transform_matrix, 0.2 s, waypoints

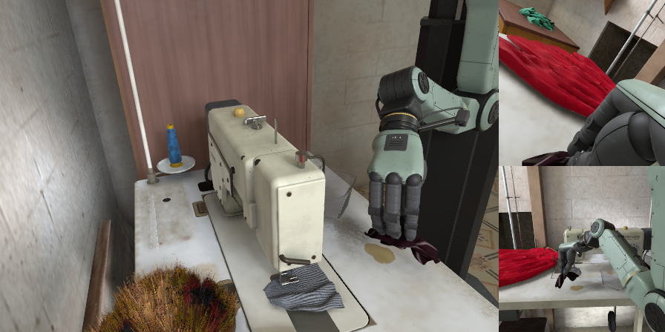R 499 -70 94, 25 14 -96, 97 -4 24, 0, tips 18 44 150, 27 59 150, 5 60 149, -16 58 146. Camera 1022 -60 449, -78 -44 -44, -47 88 -5
matrix: 0.000 0.969 0.246 0.499 0.989 -0.037 0.143 -0.070 0.148 0.243 -0.959 0.094; gripper: 0.000; thumb: 0.018 0.044 0.150; index: 0.027 0.059 0.150; middle: 0.005 0.060 0.149; ring: -0.016 0.058 0.146

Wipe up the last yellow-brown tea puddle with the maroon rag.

matrix: -0.021 0.975 0.220 0.489 0.985 -0.017 0.169 -0.067 0.168 0.220 -0.961 0.051; thumb: 0.021 0.058 0.146; index: 0.027 0.052 0.148; middle: 0.006 0.058 0.149
